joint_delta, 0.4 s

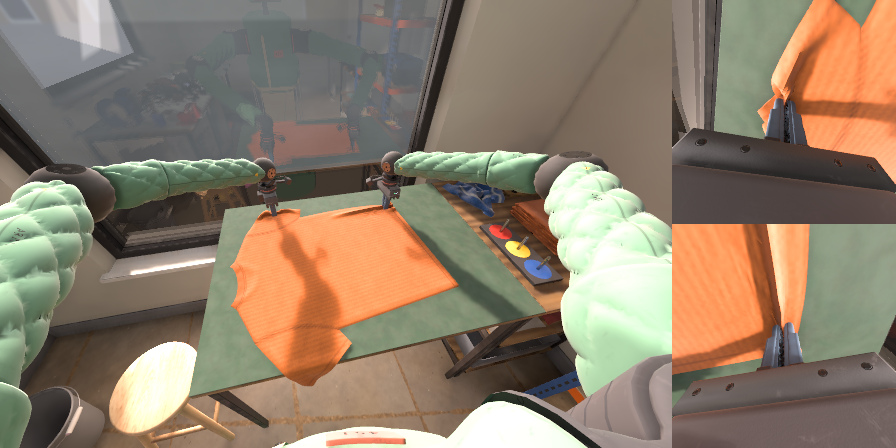R joints 82 46 -102 77 -92 70 -66, 898 -397 15, 0 0 -100, 99 14 0, 4. L joints 86 20 -110 67 -85 68 -36, 950 86 15, 1 0 -100, -99 -13 -1, 3. Torso joints 714. Base. Head -12 43. Camera 148 -20 677, 71 -15 -69, -20 -98 0

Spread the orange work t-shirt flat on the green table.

R500502500504498498502498 L502502500507498499505498 B500500500 E500500
